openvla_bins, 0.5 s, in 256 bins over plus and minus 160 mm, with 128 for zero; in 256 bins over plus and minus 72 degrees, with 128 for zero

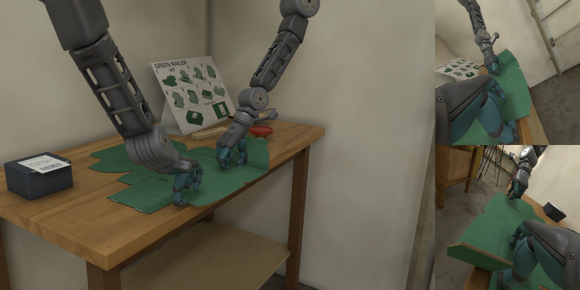R 45 71 1192, -1 96 29, -70 20 -68, 24, tips 16 19 106, 17 73 107, 6 44 74, -10 40 66. L -66 126 976, 7 88 47, -43 46 -78, 30, tips 18 -14 109, 16 -75 108, 6 -44 74, -10 -40 66. Base. Camera 419, 1 -95 -30

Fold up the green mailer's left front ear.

128 128 128 128 128 128 76 128 128 128 127 130 128 128 128 128 128 128 128 138 91 131 149 129 119 53 130 124 125 128 128 128 128 128 128 128 128 128 128 128 128
